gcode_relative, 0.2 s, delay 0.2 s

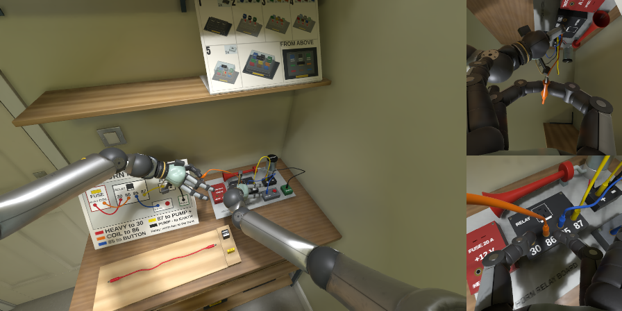R 731 -160 75, 72 -29 -63, -33 -94 5, 25, tips 0 -21 145, 23 103 129, 0 21 146, -23 100 131. L 655 10 253, 14 -81 -57, 98 18 0, 4, tips 0 14 128, 23 -77 145, 0 -8 131, -23 -77 145. Base. Camera 141 -14 792, 75 -14 -64, -18 -98 0

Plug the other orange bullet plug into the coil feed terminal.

T1 G91 G1 X-34.2 Y9.1 Z15.8 A2.3 B-1.2 C2.5 S24.4
T2 G91 G1 X-8.0 Y2.0 Z-18.0 A-2.6 B-2.8 C-0.5 S0.0
